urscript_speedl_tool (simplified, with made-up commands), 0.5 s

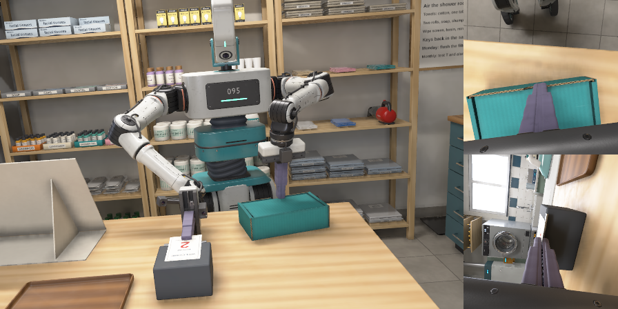R -137 419 933, 3 10 -99, 0 100 10, 0. L 117 422 1214, -4 98 17, 97 0 24, 0. Base. Camera 497, -2 23 97, 100 7 0

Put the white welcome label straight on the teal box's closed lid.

right: speedl(in_tool([0.000, -0.073, -0.041, 0.00, 0.00, 0.00]), a=5)
right: rq_move(255)
left: speedl(in_tool([0.000, 0.000, 0.000, 0.00, 0.00, 0.00]), a=5)
left: rq_move(247)
set_base([0.000, 0.000, 0.000])
